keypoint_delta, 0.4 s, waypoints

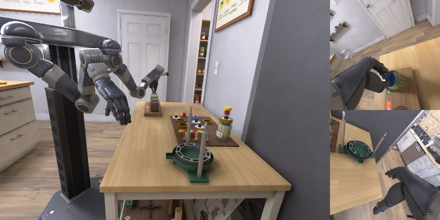R -170 197 552, 0 100 0, 82 0 -57, 96, tips 15 -12 123, 21 106 124, 4 106 125, -13 107 122, -28 104 102. L -89 251 1474, 0 100 0, 49 0 -87, 7, tips 15 -34 124, 25 -56 126, 6 -55 125, -10 -43 56, -22 -42 51. Base. Camera 406, 1 28 96, 100 -5 0

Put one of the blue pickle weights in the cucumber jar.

R500500500 L500510500497500506504500494t503487496i497509496m500504498r500500500l500500500 B500500500
